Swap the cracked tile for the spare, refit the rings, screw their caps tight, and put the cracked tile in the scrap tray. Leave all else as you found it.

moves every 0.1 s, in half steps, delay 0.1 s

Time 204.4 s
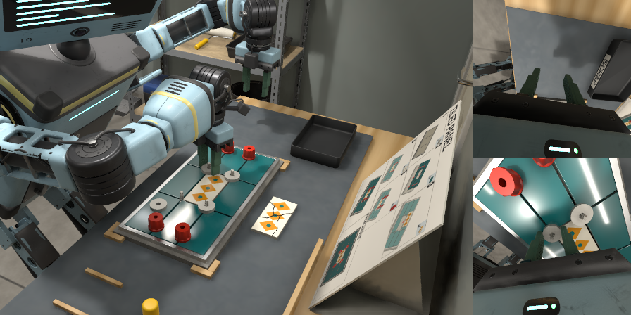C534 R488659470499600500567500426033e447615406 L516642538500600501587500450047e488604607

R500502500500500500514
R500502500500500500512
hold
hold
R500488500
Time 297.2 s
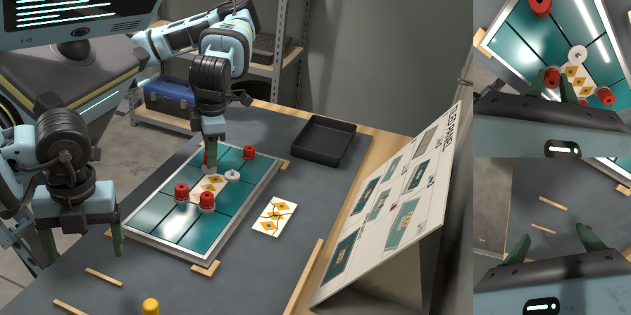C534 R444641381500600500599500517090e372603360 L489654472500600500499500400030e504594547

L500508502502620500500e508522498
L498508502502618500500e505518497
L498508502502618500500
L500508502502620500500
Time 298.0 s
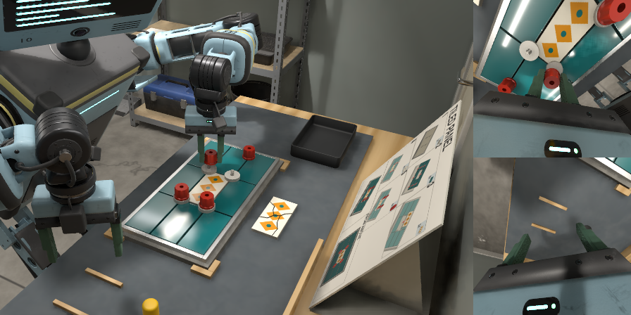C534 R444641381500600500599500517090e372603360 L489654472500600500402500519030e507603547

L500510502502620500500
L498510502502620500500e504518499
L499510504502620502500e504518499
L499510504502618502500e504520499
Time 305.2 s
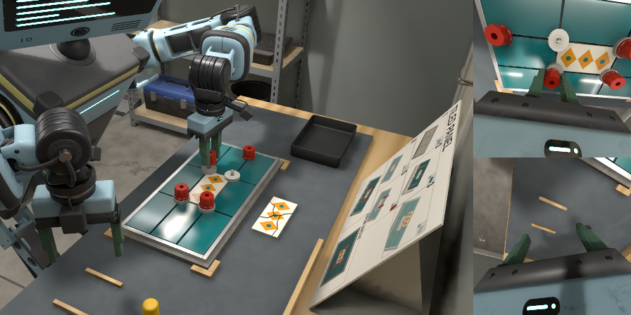C534 R444641381500600500599500517090e372603360 L489654472500600500429500429030e506600547

L500508502502620502500
L500508502502620502500
L500508502500618500500
L500508502500618500500
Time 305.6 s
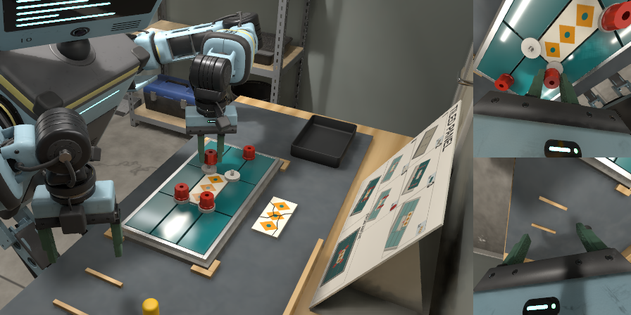C534 R444641381500600500599500517090e372603360 L489654472500600500400500510030e507604547

L498508502502620500500e504516497
L500508502502620500500e504516497
L500510502502620500500e504520497
L500510502502618500500e504520497
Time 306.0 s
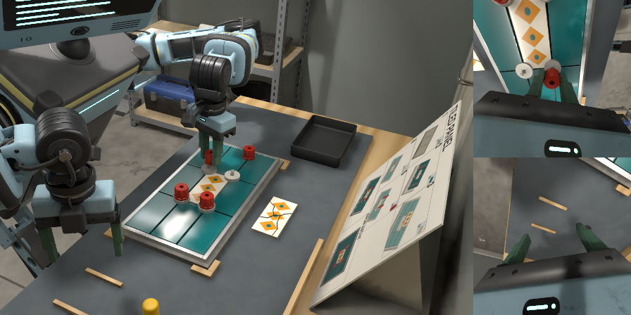C534 R444641381500600500599500517090e371602360 L489654472500600500444500583030e508607547

L499510504502620500500e504520497
Re502504500 L499510504502620500500e504518497
L500510502502620500500e503518495
L500510502504620499500e503516495
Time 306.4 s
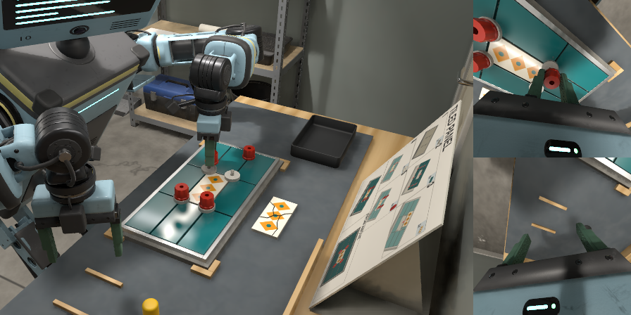C534 R444641381500600500599500517090e372603360 L489654472500600499528501596030e508611546

L500510502504620499500e501514496
L500510502502620500500
L501512504502620500500
L499512504502612500500
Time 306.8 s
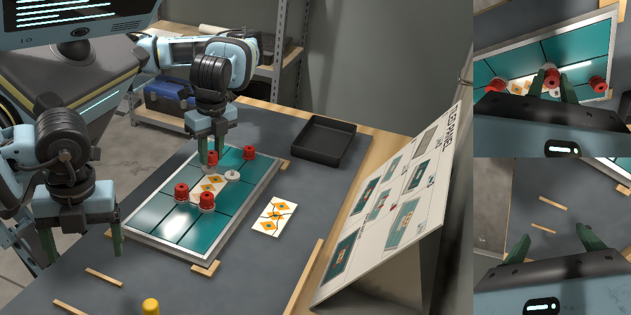C534 R444641381500600500599500517090e372603360 L489654472500600499592500540030e508613546

L498512502504572501500
L498512502504528501500
hold
hold
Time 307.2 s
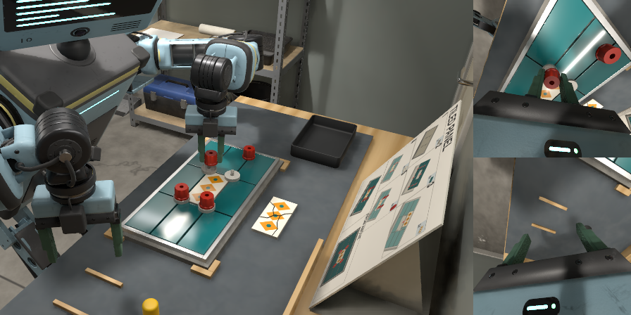C534 R444641381500600500599500517090e372603360 L489654472500600500600500498030e508615545

L498510502502452500500
L498510502502402500500e498488502
Re500500500 L500510502500382502500e499486504
L502510500500382502500e501488504
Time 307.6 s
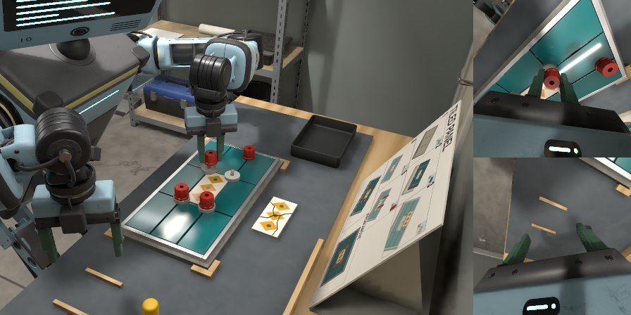C534 R444641381500600500599500517090e371602360 L488654472500600501591499542030e508612546

L502510500500382500500
L504510499502380500500
L502510500500380500500
L502510500500380500500
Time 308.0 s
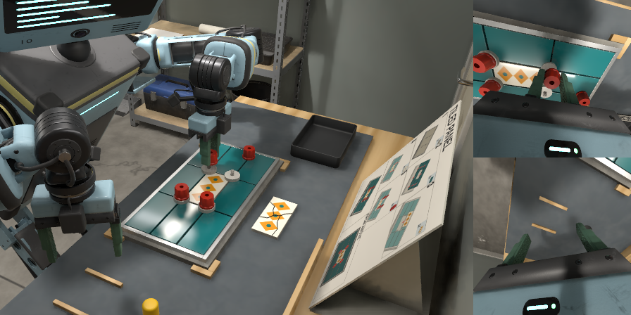C534 R444641381500600500599500517090e372603360 L488654472500600500525500597030e508610546

L502510500500382500500e496482503
L504508499502380500500
L504508499502380500500
L504508499500380500500
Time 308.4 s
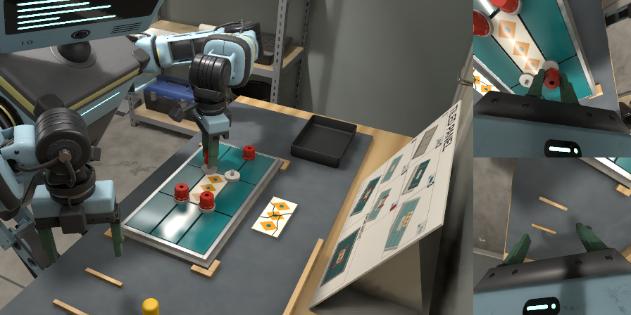C534 R444641381500600500599500517090e372604360 L488654472500600501441499581030e507606546

L502508502500382500500
L502508502500382500500
L502508500500382500500e496480503
L502508500502380500500e494474501
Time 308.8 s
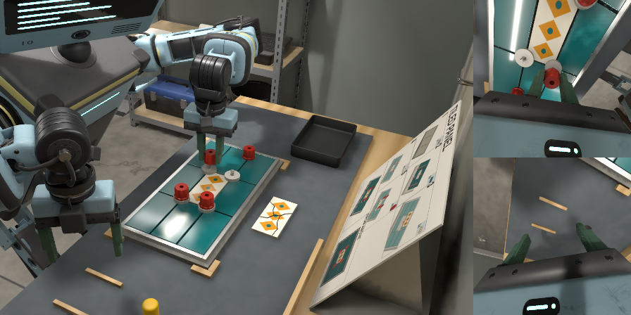C534 R444641381500600500599500517090e372603360 L489654472500600500400500507030e507603547

L502508500502380500500
L500508500500382500500
L502506500500382500500
L502506500500382500500
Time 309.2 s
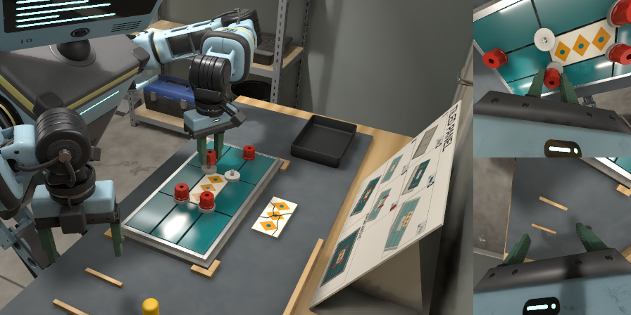C534 R444641381500600500599500517090e372603360 L488654472500600500431500427030e505599547

L502506500500380500500e492474500
L500506500500380500500
L502506500500382500500
L502506500500382502500
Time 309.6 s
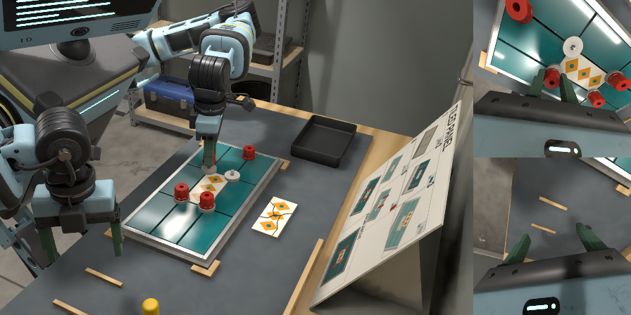C534 R444641381500600500599500517090e372603360 L489654472500600500513500401030e504593548

L502506500500382502500e489474498
L502504500502390500500
L500498500502430500500
L500490500
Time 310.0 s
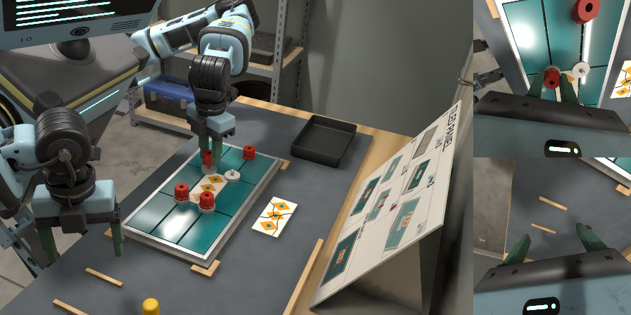C534 R444641381500600500599500517090e372603360 L489654472500600501581500441030e502589547

L500482500500496500500
L500482502
L500488500
hold
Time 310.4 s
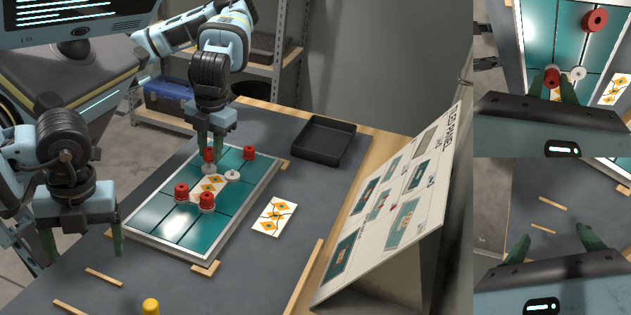C534 R444641381500600500599500517090e372603360 L489651472500600501584500445030e501587548

hold
hold
hold
L500508498
L497512496
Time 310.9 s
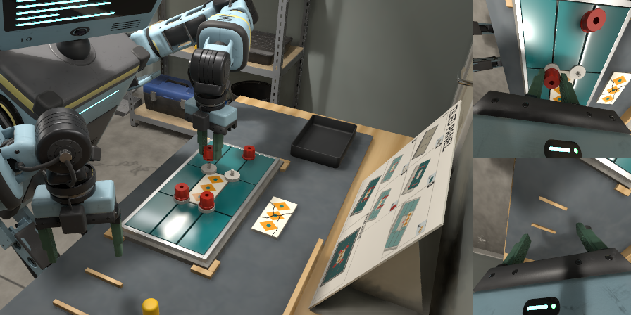C534 R444641381500600500599500517090e372603360 L489652472500600501584500445030e501587547

L497510496
hold
hold
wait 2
L502504500
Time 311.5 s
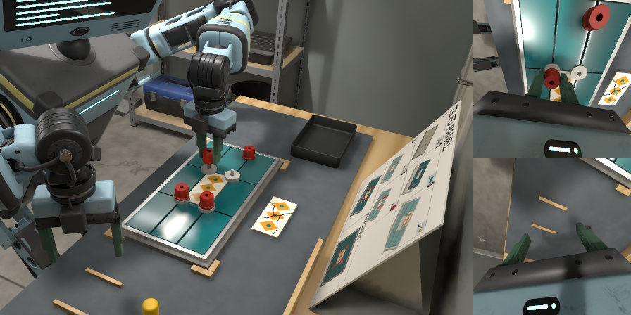C534 R444641381500600500599500517090e372603360 L488653471500600501584500445030e501588547

L502510500
L500512500
L500510500
L500506500
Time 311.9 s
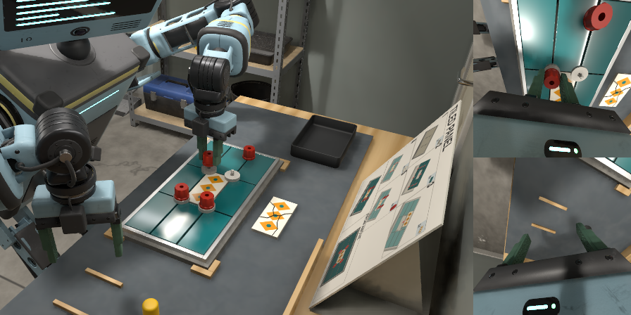C534 R444641381500600500599500517090e372603360 L488655471500600501584501445030e502589546

hold
hold
L500504500500548500500
L502504500500598500500
L500504500500616500500
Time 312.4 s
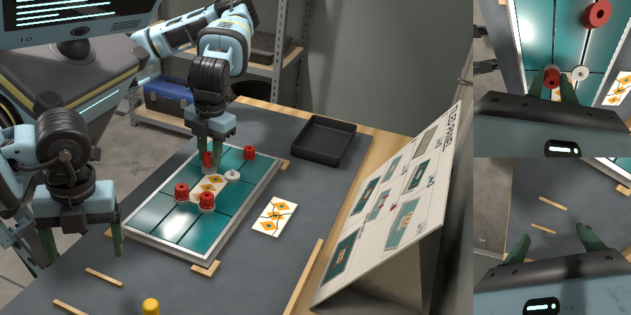C534 R444641381500600500599500517090e372603360 L489655471500600501560501420030e503591546

L500504502500618500500e509522502
L500504502500620500500
L501504504500620500500
L501504504500620500500
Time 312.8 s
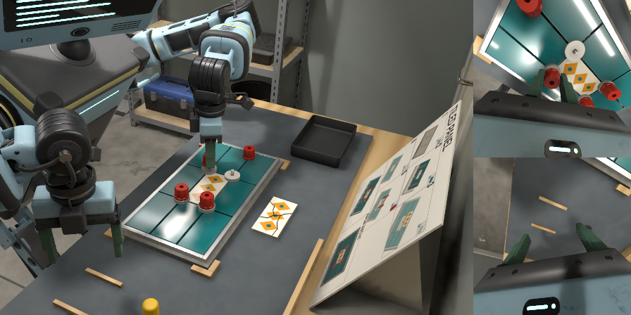C534 R444641381500600500599500517090e372603360 L489655471500600501488501401030e505597546

L501504506500620500500e507520503
L501504506500618500500
L502504508500620500500
L502504508502620500500
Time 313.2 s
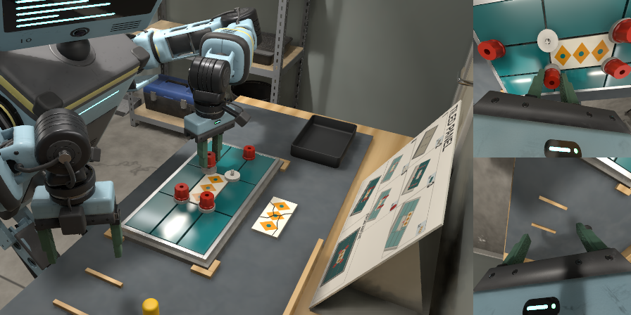C534 R444641381500600500599500517090e372603360 L488655470500600500416500446030e506601546

L504504507502618500500
L504504509502618500500e505516503
L506504509502618500500e503512504
L506504509502620500500e504518501
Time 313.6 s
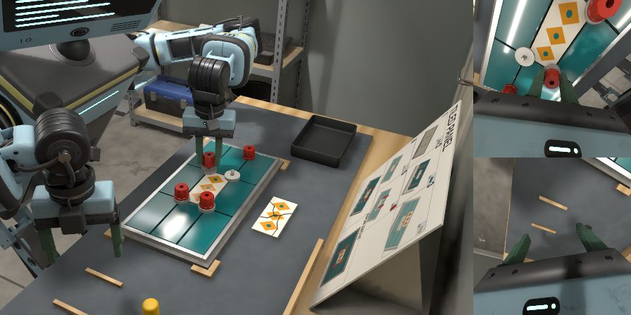C534 R444641381500600500599500517090e372603360 L488655470500600500405500531030e507605545

L508504509502620498500e505518505
L508504509502620498500
L508504509502618498500
L510504508500618498500
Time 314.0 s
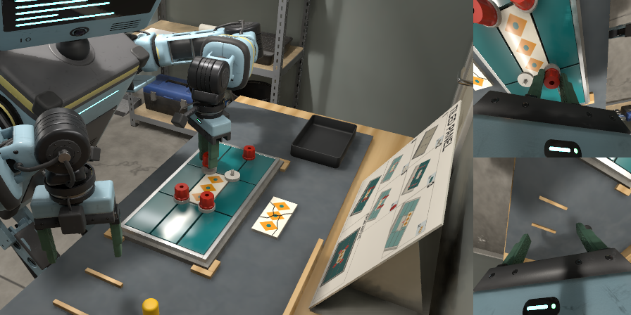C534 R444641381500600500599500517090e372603360 L487655471499600500464499593030e508609545

L509504506500618498500e503514504
L509504506500618498500e502510502
L509504506500620498500e503516504
L509504504500618498500e503516504
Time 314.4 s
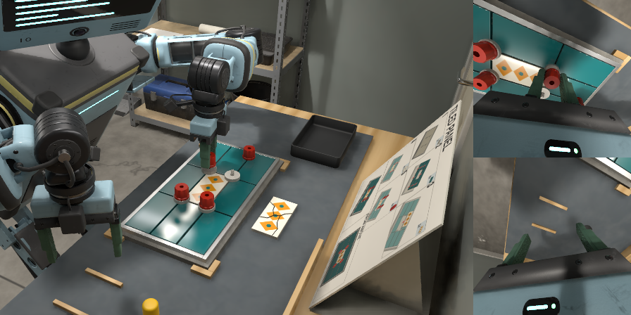C534 R444641381500600500599500517090e372603360 L487655471499600501558500581030e508612545

L509504504500618498500e502514502
L509504502500620498500e503514504
L509504502500610498500e500512502
L507504503500570498500
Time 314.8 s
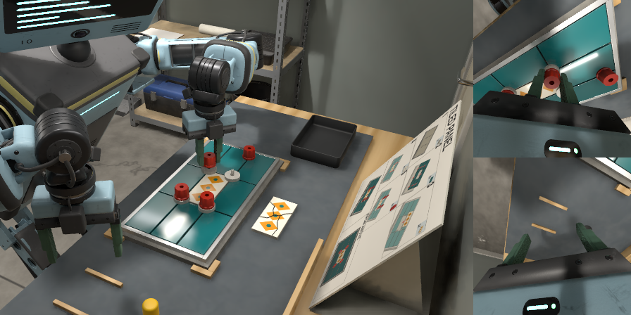C534 R444641381500600500599500517090e372603360 L488655471500600501598500519030e508614544

hold
hold
hold
L507504503500500500515
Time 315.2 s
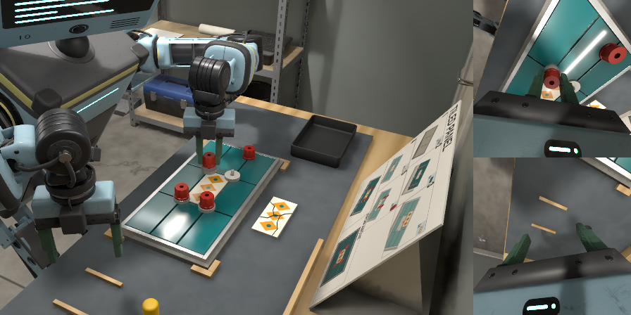C534 R444641381500600500599500517090e371602360 L488655471500600501600500498030e508615544

L506504501500500500509
hold
hold
L498500500500492498500e498488500
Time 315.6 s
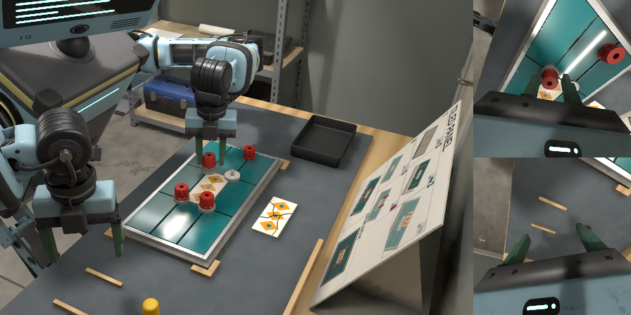C534 R444641381500600500599500517090e372602360 L489656471500600501600500498039e508615544

Re500500500 L498500500500450498500e497468507
L500500500500406500500
L500500500500386500500e497478505
L500496498498380500500
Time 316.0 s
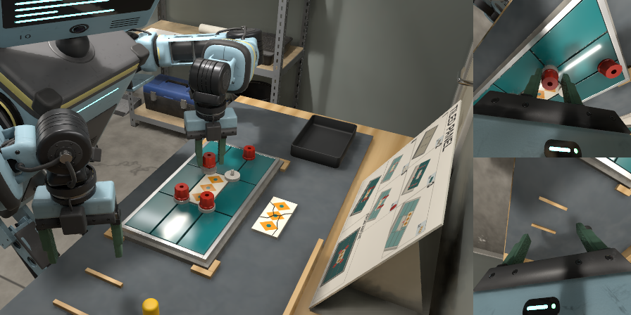C534 R444641381500600500599500517090e371602360 L488656471500600501590499544039e508609545

L500498500498380500500
L500500500500380500500
L500500500500380500500e496480501
L500500500500380500500
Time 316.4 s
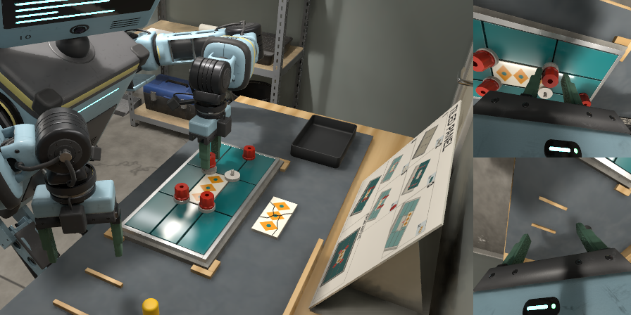C534 R444641381500600500599500517090e371602360 L488656471500600501522499598039e507606546

L500498500500380500500
L500498500498380500500
L500500500498380500500e496482503
L500500500500380500500
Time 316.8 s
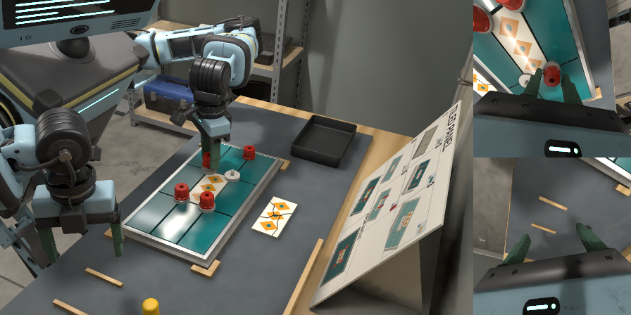C534 R444641381500600500599500517090e371602360 L489656471500600501429500570039e507603546

L500498500500384500500
L500500500500390500500
L500500500500388500500
L500500500500382500500
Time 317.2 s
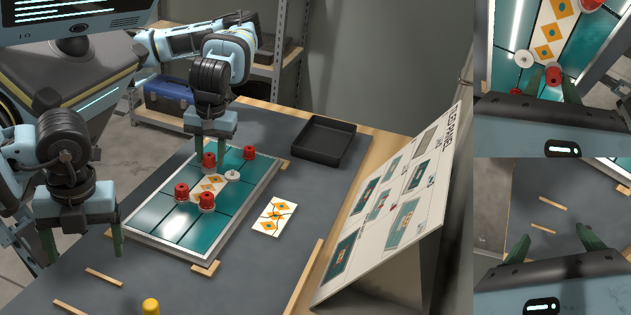C534 R444641381500600500599500517090e371602360 L489656472500600501400500504039e506600546

L500498498500380500500
L500500500500380500500
L498500500500380500500e493476504
L498500500500380500500
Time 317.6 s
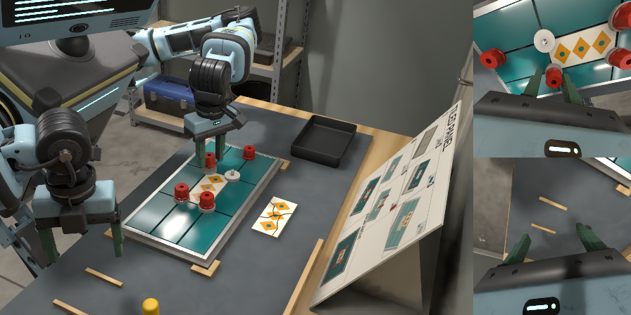C534 R444641381500600500599500517090e371602360 L489656471500600501435500424039e505596547

L500498498500380500500
L500498498500382500500e490472500
L500500500500380500500
L500500500500382500461
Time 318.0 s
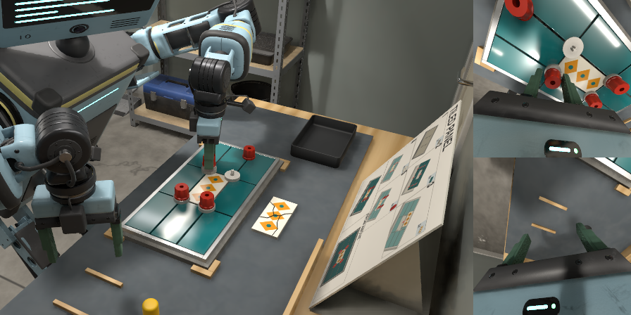C534 R444641381500600500599500517090e371602360 L489655471500600501518501402039e503590546

L500500500500420500500
L500498500500468500500
hold
L500500500500504500500
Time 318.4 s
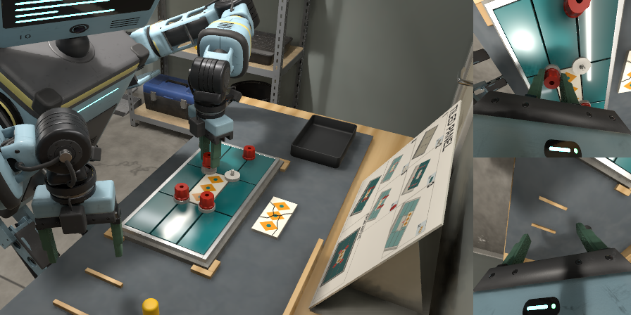C534 R444641381500600500599500517090e371602360 L489655471500600501562501421030e502588546

L500500500500542500500
L500500500500588500500
L500500502500612500500e509522502
L498500502500620500500
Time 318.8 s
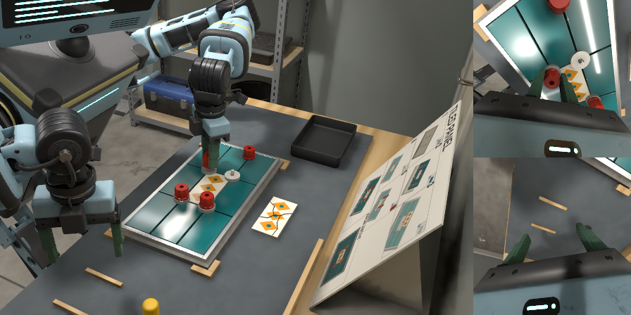C534 R444641381500600500599500517090e371602360 L489655471500600501523501403030e503592546

L499500504500622500500
L499500504500620500500e506518501
L499500506500620500500
L501500506500620500500
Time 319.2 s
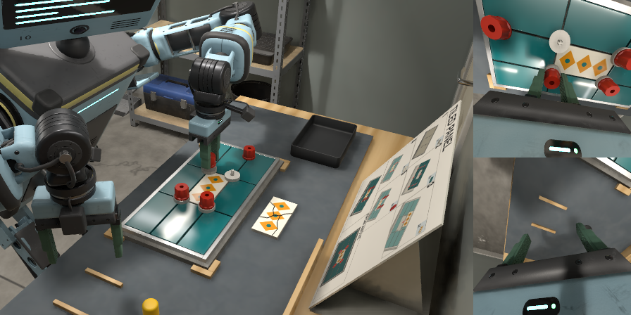C534 R444641381500600500599500517090e371602360 L488656471500600500438500421030e505597546

L502500508500620500500
L502500508500620500500
L504500507500620500500e505516503
L504500509500620500500e503510504
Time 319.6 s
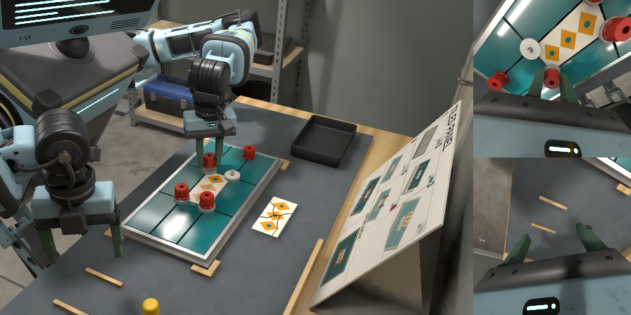C534 R444641381500600500599500517090e371602360 L488656470500600500400500499030e506602546

L506500509500620498500
L506500509502620498500
L508500509502620498500
L508500509502620498500
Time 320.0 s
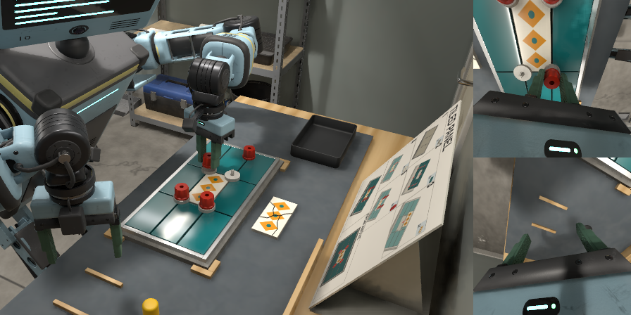C534 R444641381500600500599500517090e371602360 L487656470499600500437499578030e507606545

L510500508500620498500e503512504
L509500506500620498500e503510504
L509500506500620498500e502512502
L509500504500618498500e500512500
